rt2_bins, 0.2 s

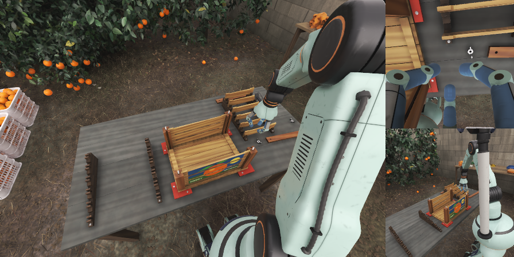R 383 -256 153, 1 1 -100, -59 -81 -2, 32, tips 0 -24 147, 21 12 147, -20 12 147. Base. Head -18 52. Camera 44 186 721, 59 -20 -79, -32 -95 0

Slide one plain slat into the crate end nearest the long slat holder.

0 143 93 120 131 126 55 199 128 128 128 128 128 128 128 128 128 128 128 128 128 128
